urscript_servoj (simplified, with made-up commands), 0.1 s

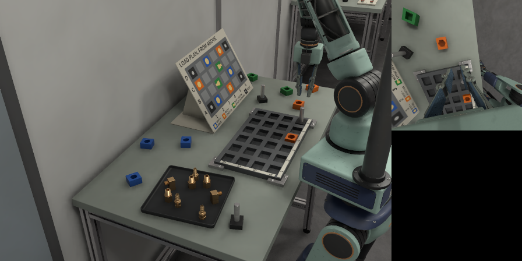R joints 9 37 -45 109 34 48 0, 361 -321 127, -1 0 -100, -95 -31 1, 24. Torso joints 432. Base. Camera -341 1027 871, 59 -62 -53, -74 -67 -4
servoj([0.1569, 0.6455, -0.7792, 1.9087, 0.5927, 0.8381, 0.0070])
rq_move(210)
set_torso([0.432])
set_base([0.000, 0.000, 0.0000])

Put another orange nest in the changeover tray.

servoj([0.2399, 0.7738, -0.7479, 1.7397, 0.6436, 0.8954, 0.0355])
rq_move(168)
